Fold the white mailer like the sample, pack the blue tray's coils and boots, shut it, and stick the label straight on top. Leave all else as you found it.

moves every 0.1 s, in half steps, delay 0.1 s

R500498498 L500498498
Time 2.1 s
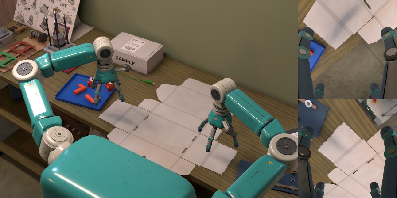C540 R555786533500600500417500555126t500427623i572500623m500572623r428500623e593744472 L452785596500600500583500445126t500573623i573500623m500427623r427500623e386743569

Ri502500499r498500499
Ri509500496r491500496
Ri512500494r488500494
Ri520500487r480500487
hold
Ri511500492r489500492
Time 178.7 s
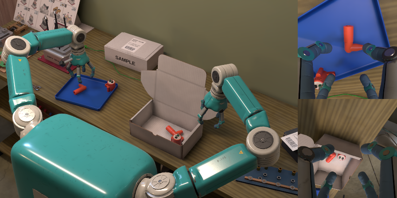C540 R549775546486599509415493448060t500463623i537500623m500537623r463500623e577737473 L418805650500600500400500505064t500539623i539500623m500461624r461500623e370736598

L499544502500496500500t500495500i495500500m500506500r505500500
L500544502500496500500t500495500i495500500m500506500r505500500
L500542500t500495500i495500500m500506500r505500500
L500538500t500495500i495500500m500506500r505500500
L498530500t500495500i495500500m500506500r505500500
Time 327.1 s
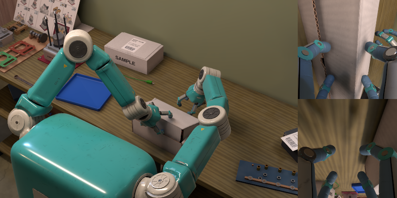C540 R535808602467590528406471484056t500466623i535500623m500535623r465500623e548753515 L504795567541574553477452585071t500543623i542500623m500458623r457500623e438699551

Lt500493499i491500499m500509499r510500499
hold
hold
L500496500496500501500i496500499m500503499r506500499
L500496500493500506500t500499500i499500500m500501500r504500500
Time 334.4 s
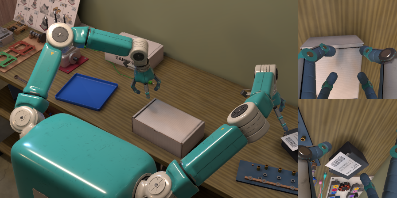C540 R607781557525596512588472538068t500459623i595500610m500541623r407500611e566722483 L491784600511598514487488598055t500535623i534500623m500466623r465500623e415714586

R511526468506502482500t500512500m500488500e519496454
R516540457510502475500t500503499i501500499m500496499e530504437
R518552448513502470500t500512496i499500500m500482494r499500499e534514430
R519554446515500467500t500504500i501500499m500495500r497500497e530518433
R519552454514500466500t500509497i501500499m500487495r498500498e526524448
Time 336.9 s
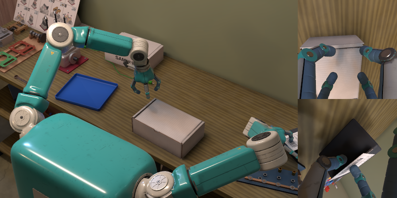C540 R624807545571564530559423525009t500492624i593500612m500514624r408500612e578735467 L491784600511598514487488598055t500535623i534500623m500466623r465500623e416714586

Rt500505499m500498499
Rt500505496i503500498m500490495r497500497
Ri502500498r498500498
Rt500504497i501500499m500489495
R498500499t500504498i499500501m500488495r498500498
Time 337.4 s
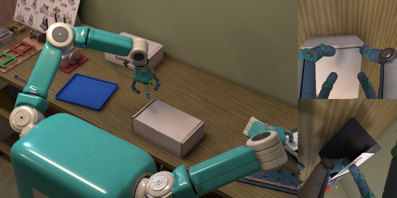C540 R624807545571564530559423524003t500496621i594500610m500513623r409500613e578735467 L491784600511598514487488598055t500535623i534500623m500466623r465500623e416714586

Rt500505497i497500503m500487494r498500498
Rt500506497i497500502m500486493r498500498
R498498499500500500500t500507496i499500501m500485492r498500498
R498492499501500498500t500507496i499500501m500484491
R498486499502500493500t500507496i498500502m500482490r497500498
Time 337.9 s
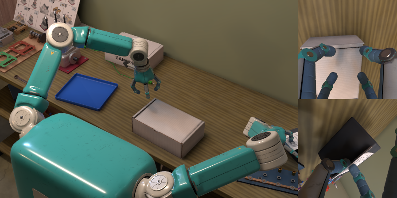C540 R625806545572563530558422524000t500498621i592500612m500511623r411500615e578735467 L491784600511598514487488598055t500535623i534500623m500466623r465500623e416714586

R498478499503500489500t500507495i499500500r497500498
R498470499506500484500t500509494m500484490
R498462499508498482500t500510493r499500499e497488495
R498458499508498482500t500510493i502500499m500484490
R498456500508500483500t500510493m500483489
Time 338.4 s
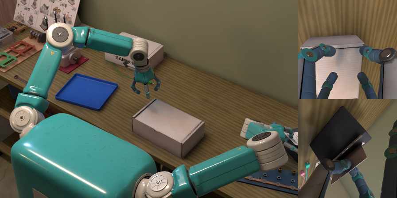C540 R625798545579551534547414520000t500499620i588500615m500508622r410500613e577733465 L491784600511598514487488598055t500535623i534500623m500466623r465500623e416714586

R498452499506500484500t500511492i502500498m500482488r502500501
R497448497505500486500t500512492m500481487r503500502
R493448496504500491500t500512491i498500501m500480486r504500503
R489450497t500513491i496500503m500479485r505500503
R491460496t500514490i495500504m500478484e493480489
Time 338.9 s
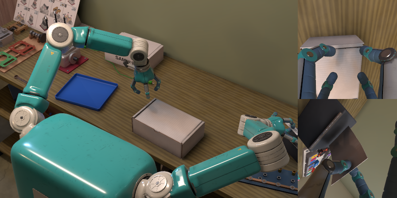C540 R623786544584541536538409516000t500500620i588500615m500508621r414500616e577729461 L491784600511598514487488598055t500535623i534500623m500466623r465500623e416714586

R493472496t500514489i495500503m500477483e495484495
R495486497t500515489i499500501m500476482r502500501
Rt500516488m500475481
Rt500516487i499500500m500474480r502500501
Rt500517486i501500499m500473478r502500501
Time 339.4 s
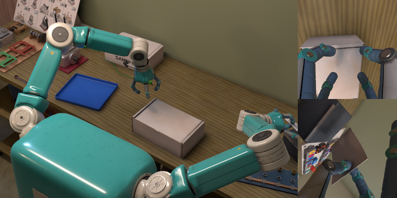C540 R623782544584541536538409516000t500500620i586500617m500508621r417500618e576727460 L491784600511598514487488598055t500535623i534500623m500466623r465500623e416714586

R498496499i501500499m500472477r502500501 L500498498
R487496499500498500500t500518485i498500501m500471476r502500501 L507500494
R472496503500496500500 L516506492
R451496504500492500500t500519483i496500502m500469474r502500501 L527512485499498502500e532508490
R430494507499490502500t500520483i496500502m500469473r502500501 L536516481e544512487
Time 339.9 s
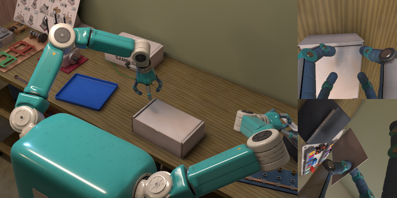C540 R617782545583541538537409517000t500500620i583500618m500508621r420500619e576726460 L495786598510599513487488598055t500535623i534500623m500466623r465500623e420715586

R412492510499486502500t500520482i496500502m500468472 L540518480498500500500e547518488
R400492511499484502500t500521481i496500502m500467470r502500501 L538518480498500500500e543520489
R393494510497482503500 L531514484498500500500e535518491
R392494513497482503500t500522480m500466468r502500501 L522508488498500500500
R392494513499482502500t500522479i498500501m500465466r502500501e483480529 L509502494
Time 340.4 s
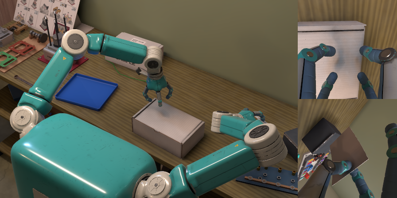C540 R590781548575544549537410525000t500501619i578500621m500508621r422500620e573722463 L504791594509599511487490599055t500535623i534500623m500466623r465500623e430719583

R392494513499484502500e480478536
R391494511499484502500e479480540 L500496498
R394494512499482504500e477482541
R394494512497482505500e474482544
R394494512497482503500e469482549
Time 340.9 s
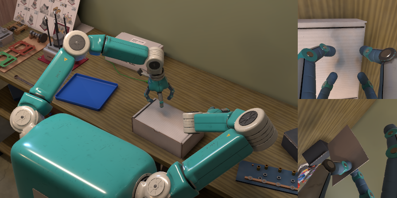C540 R561781552565547560535412532000t500501619i577500621m500508621r423500621e567717474 L505791594509599511487490599055t500535623i534500623m500466623r465500623e430720583

R394494512499482502500t500521480i499500501r501500501e464484554
R394494514499484502500e459486558
R396496522499486502500e452488564
R401500531499488502500e445494569
R406502544499492502500i501500499r501500500e438500575
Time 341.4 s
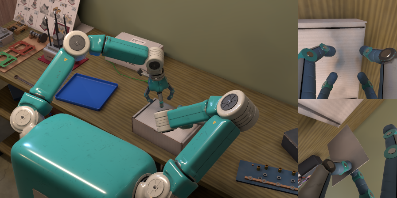C540 R532780557555550567531413539000t500501619i576500622m500508621r424500622e555713490 L505791594509599511487490599055t500535623i534500623m500466623r465500623e430720583

R412504551e434508574
R420510553500498500500e435514570
R432514550i499500500e441520560
R444518541e452520547 Lm500495501
R458528529 Lm500490501
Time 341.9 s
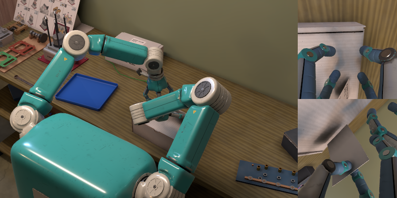C540 R514783569554550568531413539000t500501619i550500628m500508621r425500622e541715505 L504792596508599512487489599046t500535623i534500623m500475622r465500623e429720583

R471530516498496500500m500464464 Lm500486501
R487524505497500503500 Lm500487501
R494524491495500503500 Lm500496500
R493520489495500503500 Lm500501500
R493520489495500503500
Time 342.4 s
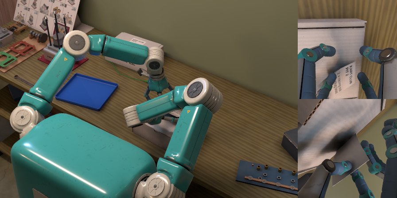C540 R509791571551554567533416542000t500501619i575500622m500508621r425500622e536721511 L505791594509599511487490599058t500535623i534500623m500463623r465500623e430720583

R493518489495500505500
R496516491495500503500
R496512493495500503500
R497508495
R497504497499500502500
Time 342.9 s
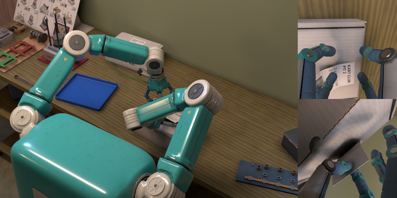C540 R507796569549558564536419546000t500501619i575500622m500508621r425500622e537724513 L505791594509599511487490599057t500535623i534500623m500465623r465500623e430720583

hold
hold
hold
L507500496502500500500
L517504494503500497500
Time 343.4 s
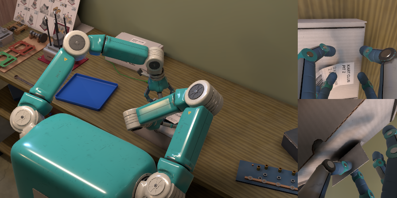C540 R507796569549559564536419546000t500501619i575500622m500508621r425500622e537724513 L505791594509599512487489599057t500535623i534500623m500465623r465500623e430720583

L530508488505500497500
L542512485507500494500
L549514483509500494500
L550516485509500494500e543516473
L542516487507500494500
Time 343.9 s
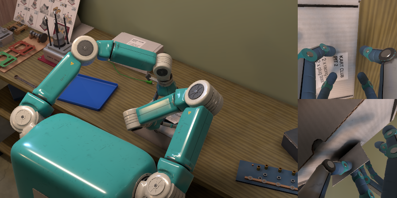C540 R507796569549559564536419546000t500501619i575500622m500508621r425500622e537724513 L517795591514597518487484598057t500535623i534500623m500465623r465500623e440724578

L532514490505500495500
L517514494503500497500
L507514496
L501512498
L500512498
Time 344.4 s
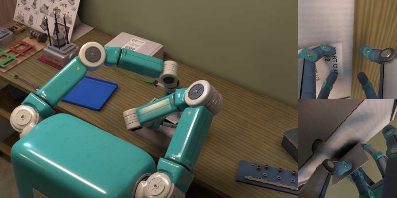C540 R507796569549559564536419546000t500501619i575500622m500508621r425500622e537724513 L522799590516597521486481597056t500535623i534500623m500465623r465500623e444727576

L498510499
L498510499i501500501
L498510500
hold
hold
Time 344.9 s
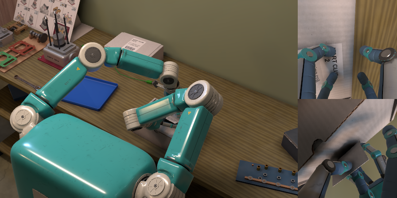C540 R507796569549559564536419546000t500501619i575500622m500508621r425500622e537724513 L522800590516597520486482597056t500535623i534500622m500466623r465500623e444727576

Rt500512491m500478485 Li502500502
R500496500t500499500m500499500
Rt500498500m500501500
Rt500498500m500502500 Li503500502
Rt500497500m500503500 Lm500499501
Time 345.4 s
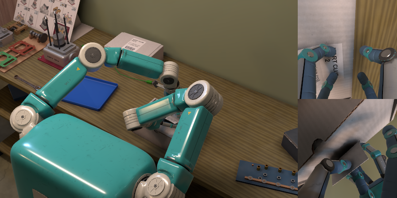C540 R507796569549559564536419546000t500499619i575500622m500510622r425500622e537724513 L522800590516597520486482597056t500535623i533500623m500466623r465500623e444727576

Rt500488501i506500497m500509500r494500497 Li504500502
Rt500476502i511500494m500517500r487500493
Rt500470502i515500491m500516501r486500492
Rt500474501i513500492r489500493 Li505500502m500498501
Rt500482500i510500493r491500494
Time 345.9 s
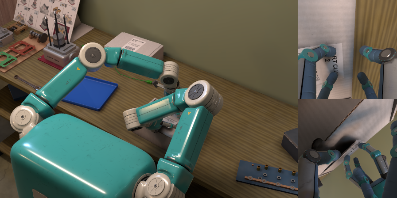C540 R508796569549559564536419546045t500468622i589500614m500526623r411500614e537724513 L522800590516597520486482597055t500535623i533500623m500466623r465500623e444727576

Ri506500495r493500495
R497498495t500493500i504500497r495500496 Li506500502
Rt500495501i503500498m500501500
Rt500497501
Rt500499502 Li507500502
Rt500500502
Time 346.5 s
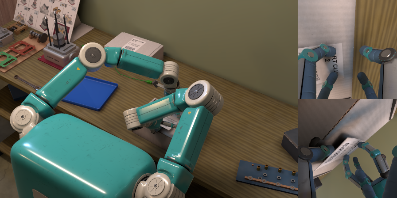C540 R508796569549558565536419546051t500464622i596500608m500528623r404500609e537724512 L522800590516597520486482597055t500535623i533500623m500466623r465500623e444727576

Rt500501502 Lm500497501
Rt500501501 Li508500502
Rt500502501
Rt500502501
Rt500503500
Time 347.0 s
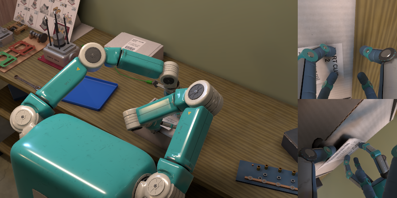C540 R507796568549559564536419546048t500467624i596500609m500529623r404500609e537724512 L522800590516597520486482597055t500535623i533500623m500466623r465500623e444727576

Rt500503500 Li509500502
Lm500496500
R500496502t500502499
R500494502 Li510500502
R500494502
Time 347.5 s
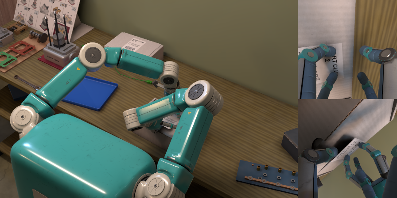C540 R507796569549559564536419546044t500471623i596500609m500529623r404500609e537724512 L522800590516597521486482597057t500535623i534500623m500465623r465500623e444727576

R500494502
R500494502
R500494500e496494499 Li510500502m500498501
R502494500e495490497
R502494500e498496499 Li511500502m500499501
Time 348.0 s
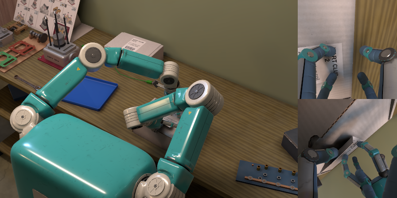C540 R508795569549559564536419546044t500471623i596500609m500529623r404500609e537723512 L522800590516597521486481597057t500535623i534500623m500464623r465500623e444727576

R502494501
R500494502
hold
R500496500 Lm500499501
Li511500502m500500501
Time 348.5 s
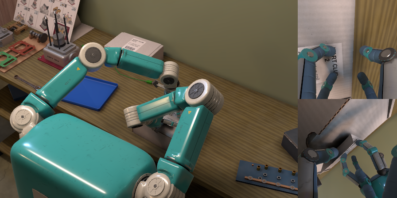C540 R508794569549559564536419546044t500471623i596500609m500529623r404500609e537722511 L522799590516597521486482597057t500535623i534500623m500464623r465500623e444727576

hold
hold
R497498497 Li512500502
R494496491
R488494484
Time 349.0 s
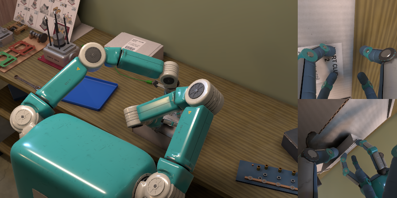C540 R508794569549559564536419546044t500471623i596500609m500529623r404500609e537722511 L522799590516597520486482597057t500535623i534500623m500465623r465500623e444727576

R486494477
R498488466497500503500
R515480455491500506500 Lm500501500
R537472443486502510500e552468446
R551468433483502513500e568466425
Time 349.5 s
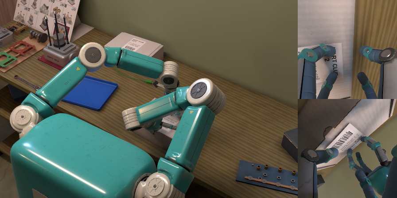C540 R508791560547563562539422550044t500471623i596500609m500529623r404500609e543717505 L522799590516597520486482597057t500535623i534500623m500465623r465500623e444727576

R562466433481500515500e580474408 L496506501i512500502
R569468437481500515500e581482395 L496500499
R574470442481500515500 L493494496498500500500
R577470444479500516500 L489488490493500504500i511500501
R579470445479502516500 L480490478484500512500
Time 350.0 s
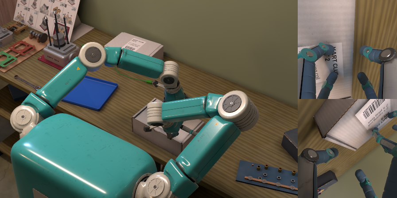C540 R526783543537579549549438562044t500471623i596500609m500529623r404500609e564714476 L521799589515597519486483598056t500535623i541500625m500465623r465500623e443727576

R576472448481502515500 L473496468478500518500i496500499
R560476458484500510500 L473506468478502518500i491500499e505512503
R540482471489500507500 L480512476483502515500i491500499
R519490485495500503500 L488516486492500508500i494500499
L497518495
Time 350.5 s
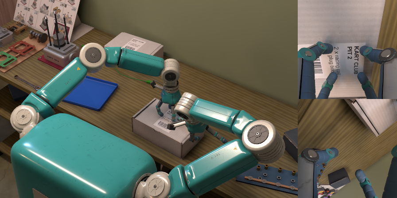C540 R542777532529588537555453569044t500471623i596500609m500529623r404500609e571717456 L515800582502600503488498599056t500535623i537500624m500466623r465500623e444730577

R500498498
L498504499i499500500
L497494497498500500500
L494484491i499500500
L485484483
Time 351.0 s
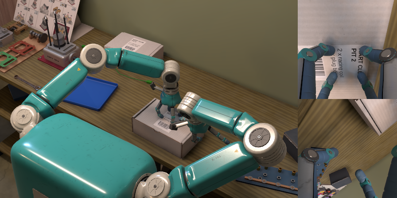C540 R542778531529588537555453569044t500471623i596500609m500529623r404500609e572717456 L515801581501600502488498599056t500535623i535500623m500466623r465500623e444729577

L480494476
L485508481
L494516491
R500498500 L497514497e501500498
hold
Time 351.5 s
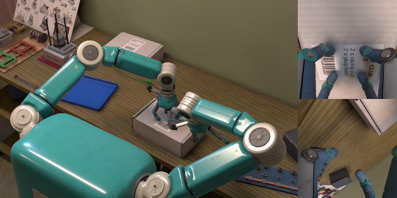C540 R542777531529588537555453569044t500471623i596500609m500529623r404500609e571717456 L512802578502600502488498599056t500535623i535500623m500466623r465500623e442727578

L499498496
L497488495
L490484486
L483486480
L485500481
